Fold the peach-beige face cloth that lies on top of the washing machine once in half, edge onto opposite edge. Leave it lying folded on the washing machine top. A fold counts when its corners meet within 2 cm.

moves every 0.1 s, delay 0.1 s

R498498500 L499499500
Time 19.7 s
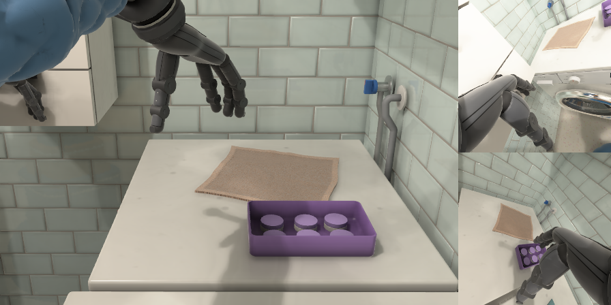C522 R486553414500600500571500571096t517487622i529606624m506607625r482607621e449516322 L392578480500600500429500430096t517513622i529394623m506393625r482393621e321585467

R498497506500503500500t500506502i499494501m500494500r501494500 L499501499
R498496517500508500500t500511502i499489501m500488500r501488500 L500505498e497501505
R498494529499512501500t500512501i499489501m500488500r501488500 L502512497e493501510
R498492536498515502500t500512500i499488500m500488500r501489500 L504517496e490502508
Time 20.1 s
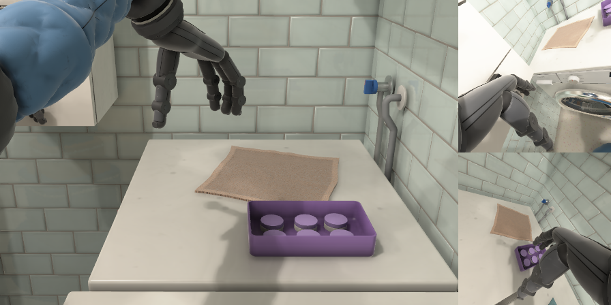C522 R486553419499600500576501565086t517495624i528597625m506599625r483598621e452524327 L393580479500600500429500429096t517513622i529394623m506393625r482393621e320585467

R497490539498516502500t500510500i499488500m500488500r501488500 L505520494
R497490538498516502500t500511500i499489500m500488500r501488500 L504521493
R497491537498516502500i500495500r501493500 L503517494
R497492537499516502500t500512500i500495500m500498500r500496500e509496554 L502512496
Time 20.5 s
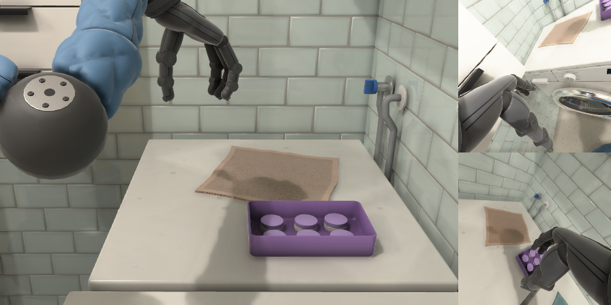C522 R486549435495600498589506545059t517508624i527583625m506584625r484584621e460537353 L395589477500600500429500429096t517513622i529394623m506393625r482393621e316586468

R497491538499517502500t500501500i500498500m500498500r500498500e508486548 L501507498
R498491537499517502500t500503500i500496500m500496500r500496500e507479545
R497491538500516502500t500510498i499493499m500495499e504478544
R497491538500516503500t502527494i499485497m500491498e501476543
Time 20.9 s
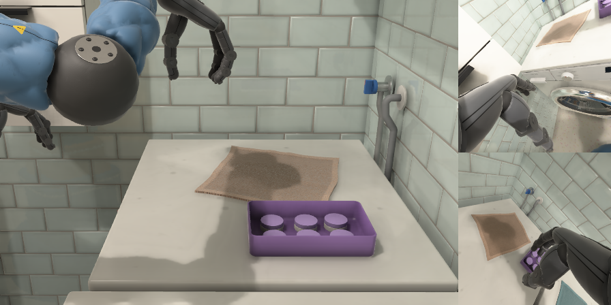C522 R485546452491600498597510520050t517514624i527580625m506580625r484580621e463532375 L396592476500600500429500430096t517513622i529394623m506393625r482393621e314587467

R497490541500517503500t500503500i500498500m500498500e498472545
R497490544500517502500t499491501i500505501m500501501e494469547
R497490546500515502500e490464546
R497489547501514502500e484464548
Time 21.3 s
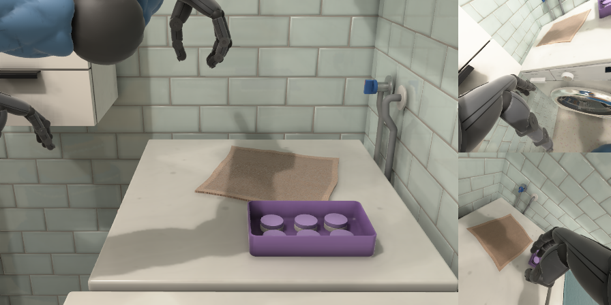C522 R484543471486599500599514496040t517520623i526576625m506577624r485579621e462520395 L396592476500600500429500430096t517513622i529394623m506393625r482393621e314587467

R498489544501512501500m500501500e478470549
R497490542501510501500e472477549
R498491536501508501500
R498494527501506501500
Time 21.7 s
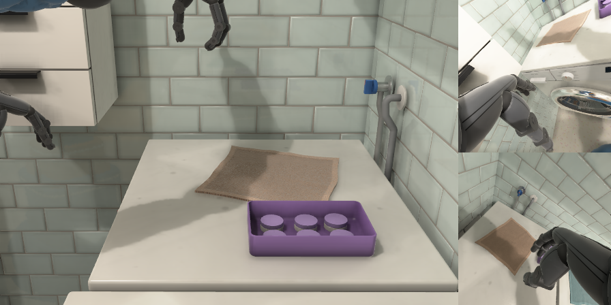C522 R484539490483599503596517478046t516516623i526578625m506578625r485579621e453506416 L396592476500600500429500430096t517513622i529394623m506393625r482393621e314587467

R498496516501503500500
hold
hold
R499500498500500500500
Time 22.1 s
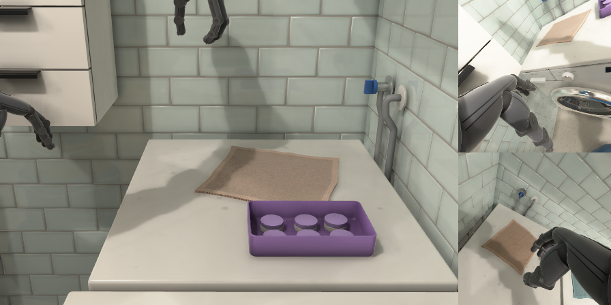C522 R484537496483598505595517474046t516516623i526578625m506578625r485579621e445502426 L396591476500600500429500430096t517513622i529394623m506393625r482393621e314587467

hold
R498499500
hold
hold
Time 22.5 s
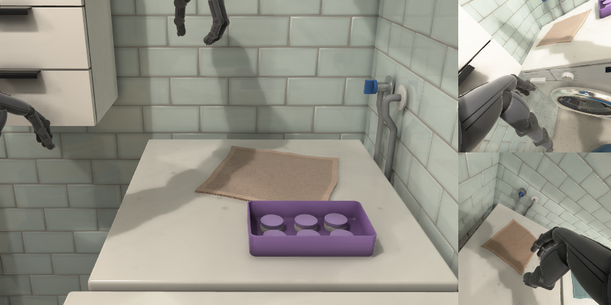C522 R484538496483598504595517474046t516516623i526578625m506578625r485579621e445502426 L396591476500600500429500430096t517513622i529394623m506393625r482393621e314587467

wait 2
R498498497 L499498499
R497497497
L499498499
hold
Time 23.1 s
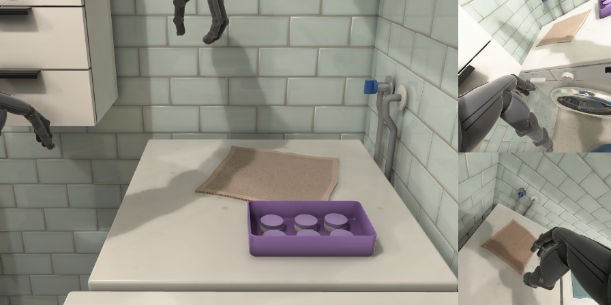C522 R483537496483598504595517474046t516516623i526578625m506578625r485579621e446502426 L396591476500600500429500430096t517513622i529394623m506393625r482393621e314587467

hold
R499500499
R499503499e498506503 L499502499e501503502
R499508499e499514504 L499508499e501508502
R498513499e500521504 L499513500e501514501
R499517499e502525504 L499517500e501518501
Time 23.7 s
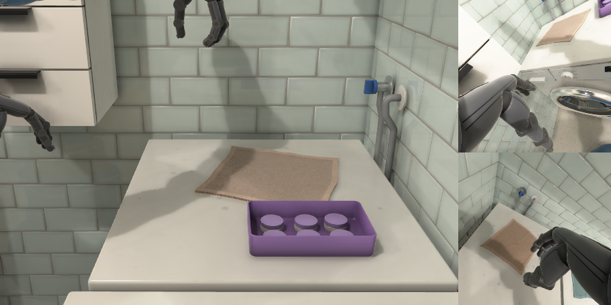C522 R484539496483598504595517474046t516516623i526578625m506578625r485579621e446505426 L396593476500600500429500429096t517513622i529394623m506393625r482393621e314589467

R499521499e502528503 L499520500e500521501
R499524499e503531503 L499524500e499522501
R499523499e503530503 L499523499e500522501
R499522499e503529504 L499522499e501522501
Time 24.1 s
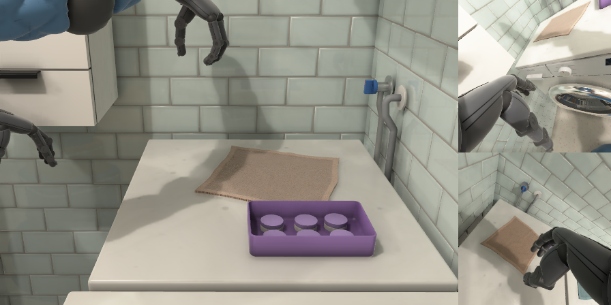C522 R484549496483598504595517474046t516516623i526578625m506578625r485579621e448518427 L396603476500600500429500429096t517513622i529394623m506393625r482393621e314597468

R498520499e503527504 L499520499e502521501
R499520499e503526504 L499520499e502521501
R499518499e503524504 L499518500e503521502
R499519499e505523503 L499519500e503521502
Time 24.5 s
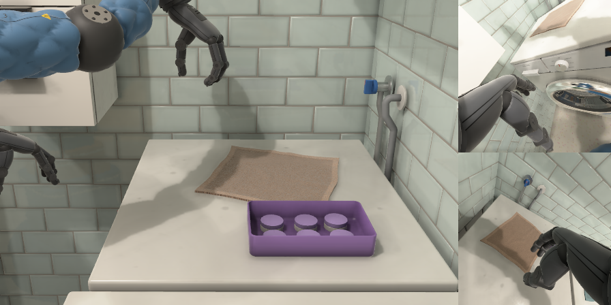C522 R484559496483598504595517474046t516516623i526578625m506578625r485579621e450531427 L396612476500600500429500430096t517513622i529394623m506393625r482393621e313607468

R499520499e506522501 L499520500e503521503
R499519499e507519501 L499519499e503521506
R499519499e508517500 L500519499499500500500e503521509
R499518499e508515500 L499519500e504520510
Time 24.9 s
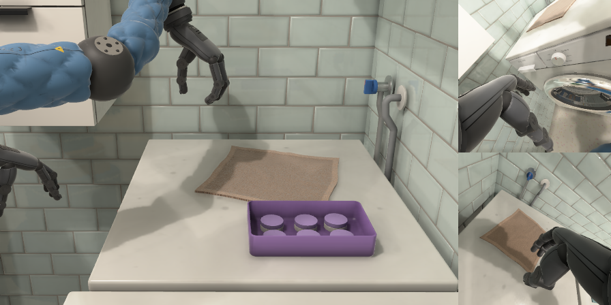C522 R484568496483598504595517474046t516516623i526578625m506578625r485579621e453541427 L396621476500600500429500430096t517513622i529394623m506393625r482393621e314616469

R498517500e508514500 L499519500e504520509
R498518499e509515500 L499521500500500501500e503521507
R499520499e509516499 L500524500499500501500e503521504
R499520499e509516500 L500525500499500501500e502521502
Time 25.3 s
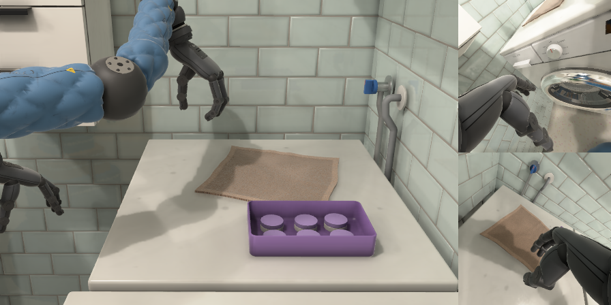C522 R484577496483599504595517474046t516516623i526578625m506578625r485579621e457548426 L396631476499600499429499430096t517513622i529394623m506393625r482393621e315625473

R499518499e508515500 L500524500499500501500e502521502
R498517499e508515501 L500523500498500502500e503521501
R499517499e508515501 L500523500e503521501
R499518499e508516501 L499525500498500502500e502521501
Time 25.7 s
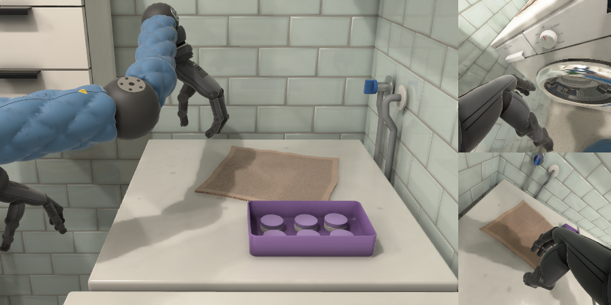C522 R484586496483598504595517474046t516516623i526578625m506578625r485579621e462555425 L396642476497600497429495430096t517513622i529394623m506393625r482393621e315634473

R499517499e508515501 L499524500e502521501
R498518499e509515501 L500525500498500501500e502521501
R498516499e509515501 L500524500498500501500e503522502
R499513499e508515502 L499520500499500502500e506522502
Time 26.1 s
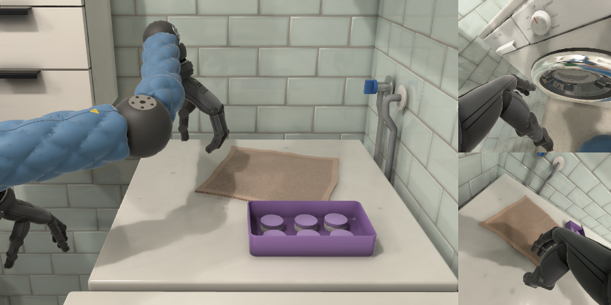C522 R484594496483598504595517474046t516516623i526578625m506578625r485579621e466562424 L396653476494600494429492430096t517513622i529394623m506393625r482393621e316644474

R499508498e506511502 L499513500e506517501
Re503504501 L500506500e503509501
R498498499 L499501499
R498498499 L499500499499500500500
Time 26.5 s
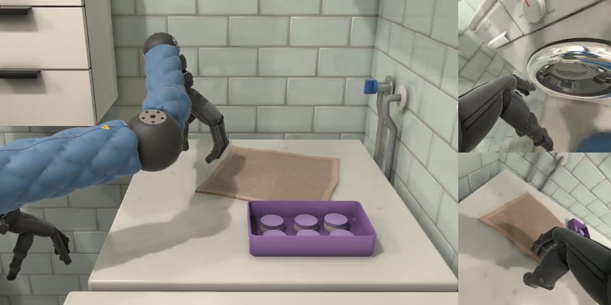C522 R484599496483598504595517474046t516516623i526578625m506578625r485579621e469566424 L396660476493600493429490430096t517513622i529394623m506393625r482393621e317651474

hold
hold
hold
R505500510e494494510
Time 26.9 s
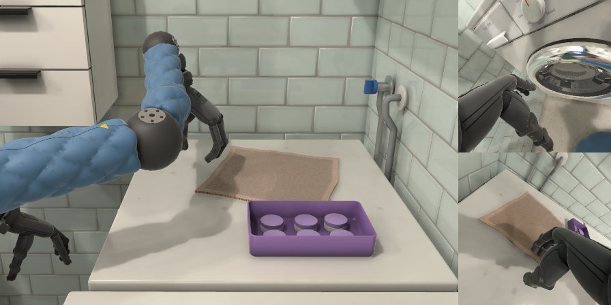C522 R483598496483598504595517474046t516516623i526578625m506578625r485579621e469566424 L396660476493599492429489430096t517513622i529394623m506393625r482393621e317651474

R511502519e489489517
R510509517e490492515 L499499500
R506517510e494499508
R503513503e498502504
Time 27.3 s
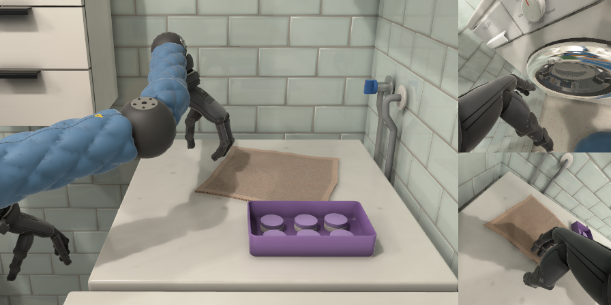C522 R487600502483598504595518474046t516516623i526578625m506578625r485579621e466563428 L396660476493599492429489430096t517513622i529394623m506393625r482393621e317651474

hold
hold
hold
hold
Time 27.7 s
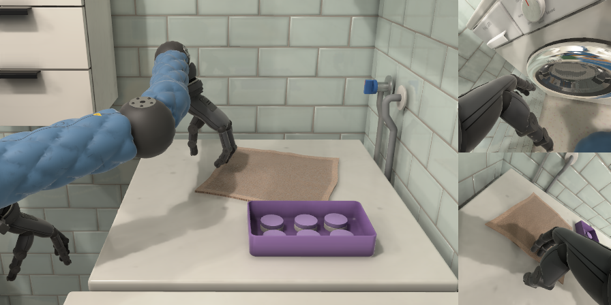C522 R488604503483598504595518474046t516516623i526578625m506578625r485579621e466563429 L396660476493599492429489430096t517513622i529394623m506393625r482393621e317651474

R499499500
hold
R499499501
R499499500
hold
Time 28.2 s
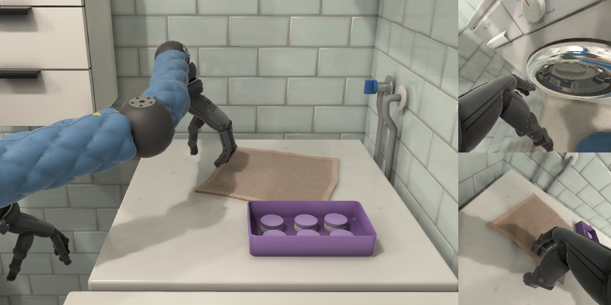C522 R488604503483598504595517474046t516516623i526578625m506578625r485579621e466563429 L396660476493599492429489430096t517513622i529394623m506393625r482393621e317651474

hold
R499500499
R499502499
R499503498
R499503498
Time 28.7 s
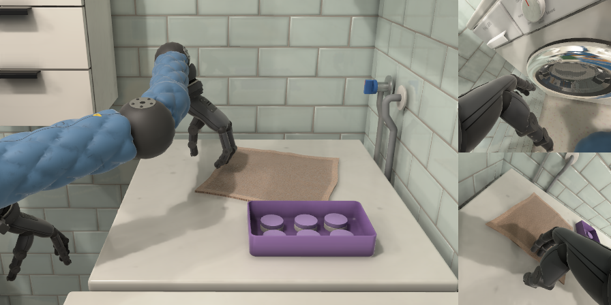C522 R488605503483598504595517474046t516516623i526578625m506578625r485579621e466563429 L396660476493599492429489430096t517513622i529394623m506393625r482393621e317651474

R499503498
R499504498
R499504498
R499504498
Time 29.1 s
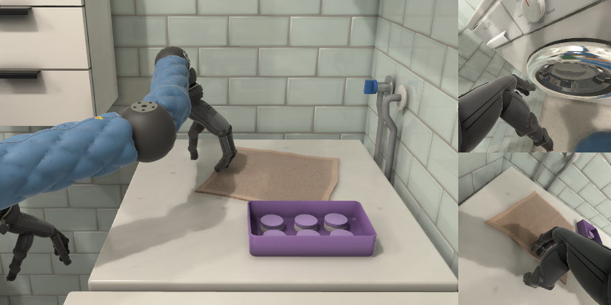C522 R488607502483598504595517474046t516516623i526578625m506578625r485579621e467565428 L396660476493599492429489430096t517513622i529394623m506393625r482393621e317651474

R499504499
R499504499
R499506499
R499499499
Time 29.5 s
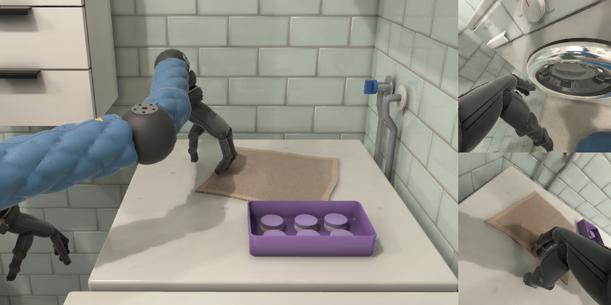C522 R488608502484599505595517475046t516516623i526577625m506578624r485579621e467565428 L396660476493599492429489430096t517513622i529394623m506393625r482393621e317651474

hold
Ri500502500
Rm500502500
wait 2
R492499496500498500500m500501501
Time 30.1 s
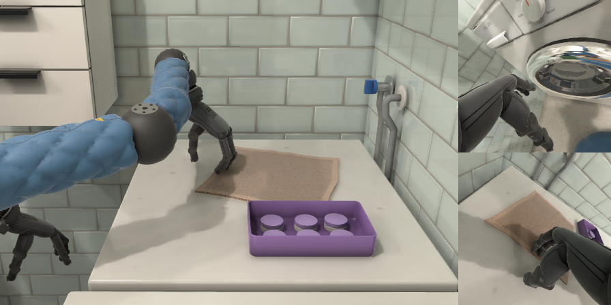C522 R488608502483599504595517475046t516515623i526578624m506578624r485579621e467565428 L396660476493599492429489430096t517513622i529394623m506393625r482393621e317651474

R483500493500496500500
R474500489500493500500e507496488
R468500486500491501500e508488485
R465500485500491501500e506483485
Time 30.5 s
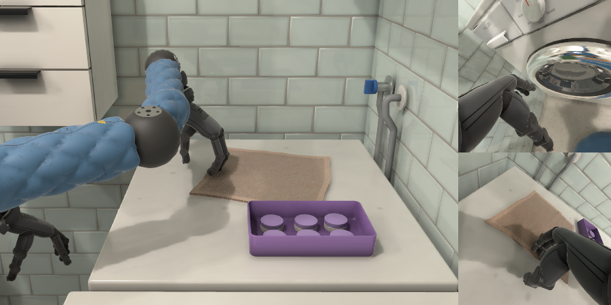C522 R482608500484599504597516480048t516515623i526579624m506579625r485579621e469565424 L396660476493599492429489430096t517513622i529394623m506393625r482393621e317651474

R464500485500492501500m500499500e504483488
R464500485500492501500e502484491
R466500485499493501500i500499500e501486493
R472500488499494501500e500490496
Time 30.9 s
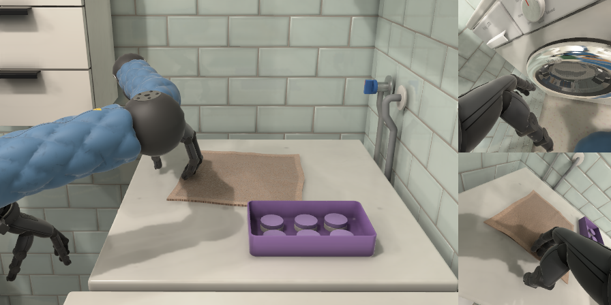C522 R468608493484599502598516493047t516515623i527579625m506579625r485579621e471557418 L396660476493599492429489430096t517513622i529394623m506393625r482393621e317651474

R479498492
R488489496500498501500i500499501
R495480498e497487499
R499482499e497487499
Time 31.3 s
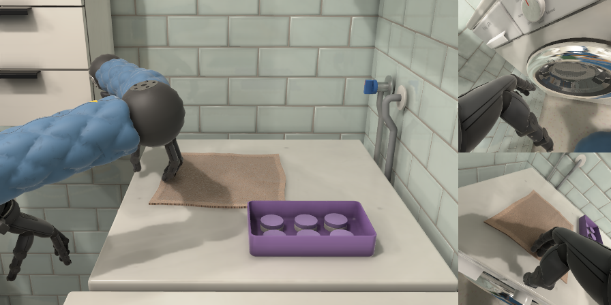C522 R459607490483599500599517498047t516515623i526578625m506579625r485579621e471554417 L396660476493599492429489430096t517513622i529394623m506393625r482393621e317651474

hold
Ri500500499
hold
R501497499
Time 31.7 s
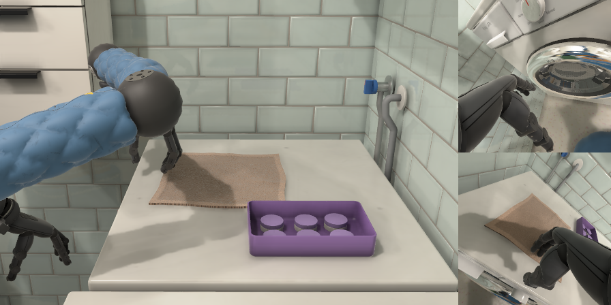C522 R459602489483598500598517499046t516515623i526578625m506579625r485579621e470550416 L396660476493599492429489430096t517513622i529394623m506393625r482393621e317651474

R510494494500502499500
R523490488500503498500
R535488482500504497500
R543487479500505496500
